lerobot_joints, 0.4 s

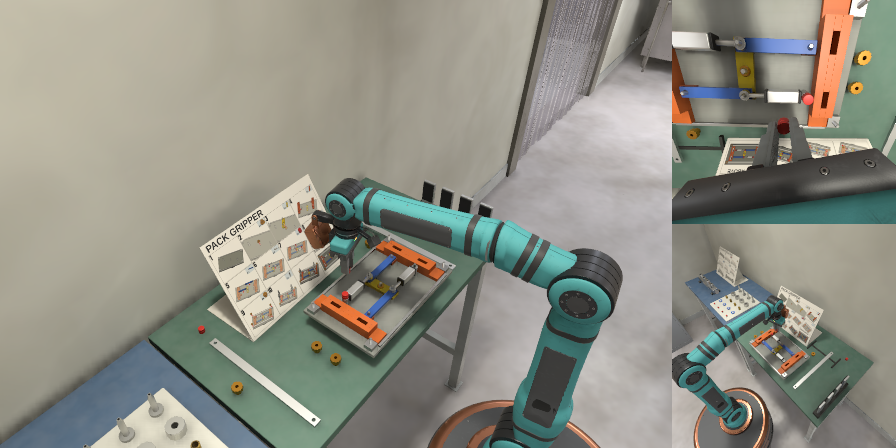R joints -7 -5 99 0 86 -8, 606 68 164, 0 1 -100, -25 97 1, 16. Base. Camera -21 850 1130, 50 -59 -63, -77 -63 -2
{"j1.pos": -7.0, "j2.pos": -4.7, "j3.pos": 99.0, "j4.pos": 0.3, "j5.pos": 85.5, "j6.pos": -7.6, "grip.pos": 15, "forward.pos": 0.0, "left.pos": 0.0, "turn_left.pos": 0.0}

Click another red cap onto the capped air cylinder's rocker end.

{"j1.pos": 0.2, "j2.pos": -7.3, "j3.pos": 105.1, "j4.pos": -0.1, "j5.pos": 82.2, "j6.pos": -14.8, "grip.pos": 7, "forward.pos": -0.2, "left.pos": 0.2, "turn_left.pos": 0.0}
